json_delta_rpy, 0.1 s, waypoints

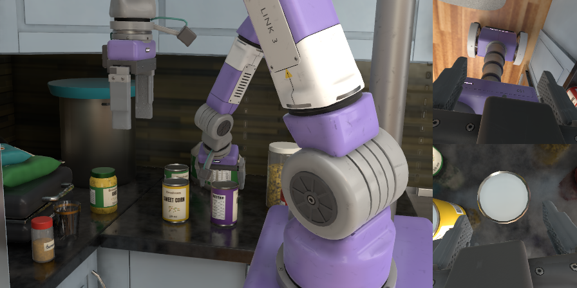R 307 -531 1038, 0 -57 -82, -100 -1 0, 94. L 363 -20 1291, 0 0 -100, 0 -100 0, 94. Camera 59 796 1438, 19 -96 -22, -98 -20 2

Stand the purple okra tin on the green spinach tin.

{"right": {"position": {"x": 0.4, "y": -30.3, "z": -41.9}, "rotation": {"roll": 0.1, "pitch": 0.1, "yaw": 0.8}}, "left": {"position": {"x": 0.3, "y": -0.2, "z": -0.1}}}
